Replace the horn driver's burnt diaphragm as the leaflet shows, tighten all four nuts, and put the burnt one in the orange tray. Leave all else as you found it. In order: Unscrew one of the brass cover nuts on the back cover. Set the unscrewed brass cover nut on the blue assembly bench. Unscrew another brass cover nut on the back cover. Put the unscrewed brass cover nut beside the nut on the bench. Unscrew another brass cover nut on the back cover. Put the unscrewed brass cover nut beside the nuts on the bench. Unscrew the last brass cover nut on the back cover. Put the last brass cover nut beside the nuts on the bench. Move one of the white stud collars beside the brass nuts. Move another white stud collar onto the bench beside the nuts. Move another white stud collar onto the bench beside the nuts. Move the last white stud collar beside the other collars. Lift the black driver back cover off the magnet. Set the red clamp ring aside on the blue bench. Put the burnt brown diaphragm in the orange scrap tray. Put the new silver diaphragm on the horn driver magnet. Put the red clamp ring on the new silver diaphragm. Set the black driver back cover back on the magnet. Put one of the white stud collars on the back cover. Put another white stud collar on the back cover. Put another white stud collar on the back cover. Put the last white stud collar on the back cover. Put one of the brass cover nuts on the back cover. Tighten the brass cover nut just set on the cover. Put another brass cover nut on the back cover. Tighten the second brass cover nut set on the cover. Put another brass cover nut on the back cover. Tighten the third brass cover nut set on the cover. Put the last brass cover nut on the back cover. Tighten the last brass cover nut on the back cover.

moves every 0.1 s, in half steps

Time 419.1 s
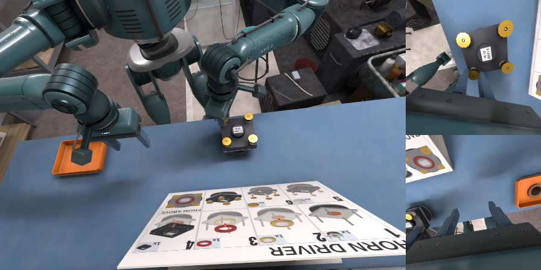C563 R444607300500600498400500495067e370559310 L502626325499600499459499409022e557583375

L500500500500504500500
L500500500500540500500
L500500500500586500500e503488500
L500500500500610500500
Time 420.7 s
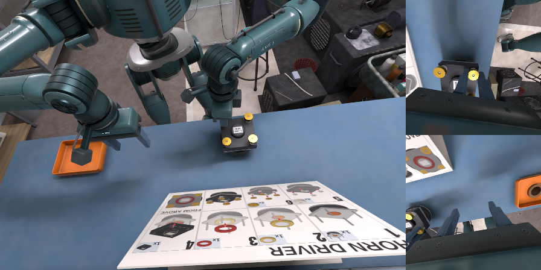C563 R445607300500600498400500495067e370558310 L503626324499600500509500600022e558579375

L500500500500570500500
L500500500499556498500
L500500500499552498500e504490502
L500500500500552500500
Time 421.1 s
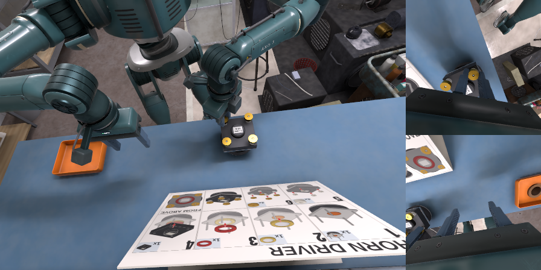C563 R445607300500600498400500495067e370559310 L503626324500600499562501579022e558578375

L500500500500550500500
L500500500500540500500
L500500500500528500500
L500500500500522500500
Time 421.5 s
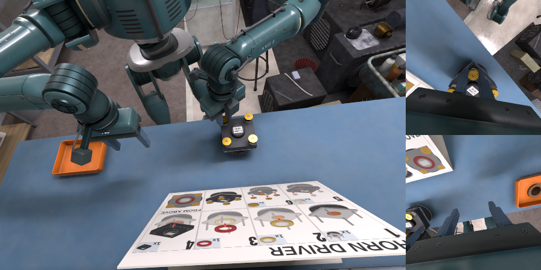C563 R444607300500600498400500495067e370559310 L503626324500600499581501558022e558577375

L500500500500520500500
R500500500 L500500500500500500500
hold
hold
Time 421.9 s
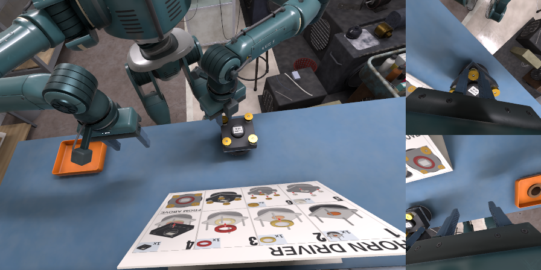C563 R445607300500600498400500495067e370559310 L502626324500600500584501554022e558577375

hold
hold
L500500500500496500511
hold
hold
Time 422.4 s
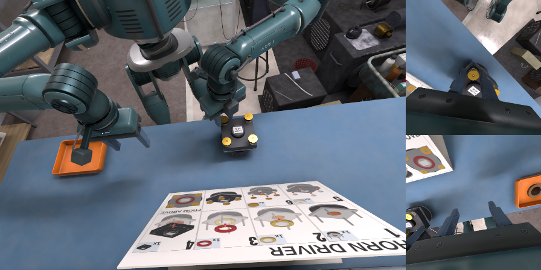C563 R445607300500600498400500495067e370559310 L502626324500600500583501556033e558577375

L500500500500500500500
hold
L500492500
L500482500500500500527
L502466499500480500500
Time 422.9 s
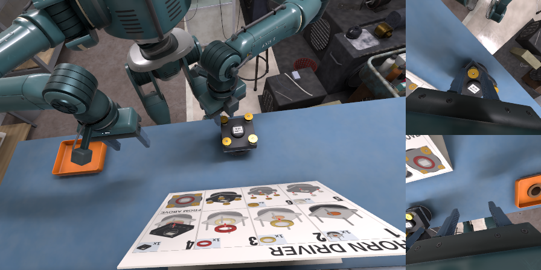C563 R445607300500600498400500495067e370559310 L503624324500600499582501557039e558577375

L503454500500454500500
L514440501500424500500
Re500500500 L530426502500400500500e512460511
L549424504500388500500e518456522
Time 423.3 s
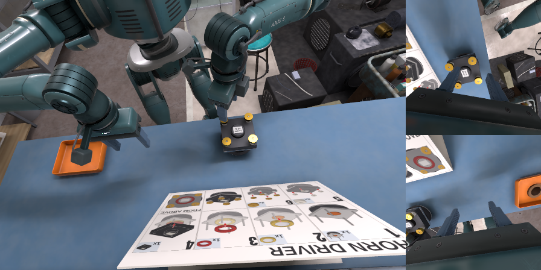C563 R445607300500600498400500495067e370559310 L507610325500600499534501594060e559570376

L568432504500384500500e526450535
L586448505501382502500e533450550
L596462507501384502500
L603478509502382499500
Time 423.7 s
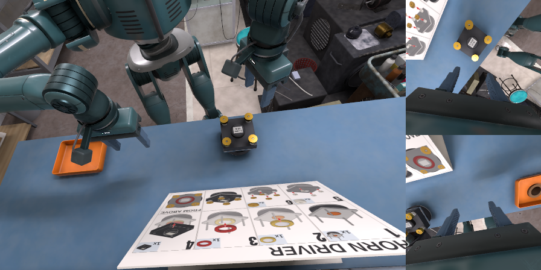C563 R444607300500600498400500495067e370559310 L526599326499600499450500586060e566561386

L607488508502384499500
L606494507502382499500e524494545
L599498508500384500500e520494540
L585500506500398500500e514498530
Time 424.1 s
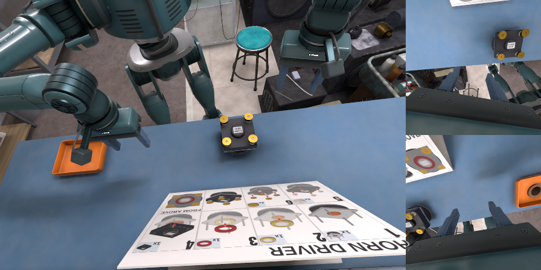C563 R445607300500600498400500495067e370559310 L546598327499600499404499526060e571560396

L569502506500414500500e509500521
L549500504502438499500
L534500504502462499500
L518500501499482498500
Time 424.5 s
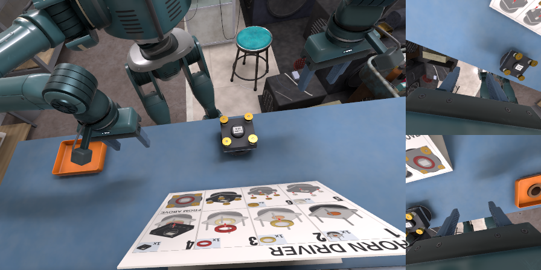C563 R444607300500600498400500495067e370559310 L558598328499600500403499476060e573561399

L507500499499492498500
L500500500
hold
hold
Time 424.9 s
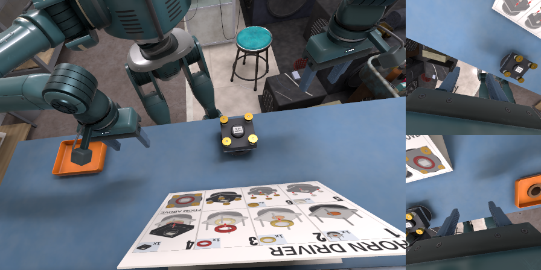C563 R444607300500600498400500495067e370559310 L558598328500600499403500475060e573561400

hold
hold
hold
hold
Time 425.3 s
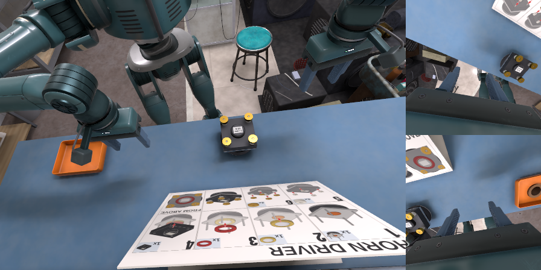C563 R444607300500600498400500495067e370559310 L558598328500600499403500475060e573561400

hold
hold
hold
hold
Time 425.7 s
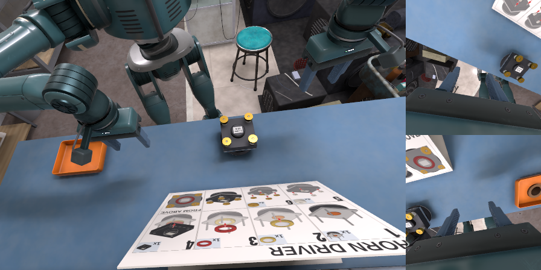C563 R445607300500600498400500495067e370559310 L558598328500600499403500475060e573561400

done
